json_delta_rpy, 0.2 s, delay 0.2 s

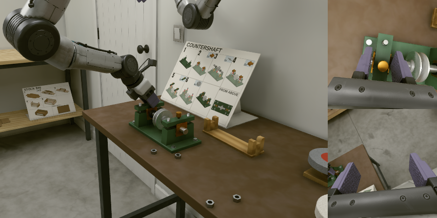R 593 -162 455, 25 72 -64, 94 -34 -1, 94. L 197 39 99, 0 -62 -79, -100 0 0, 38. Base. Camera -651 594 437, 76 -55 -34, -58 -81 2

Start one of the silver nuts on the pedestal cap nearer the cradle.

{"left": {"position": {"x": -1.3, "y": 3.4, "z": 9.0}, "rotation": {"roll": 0.4, "pitch": -0.3, "yaw": -0.5}, "grip": 0.34}}
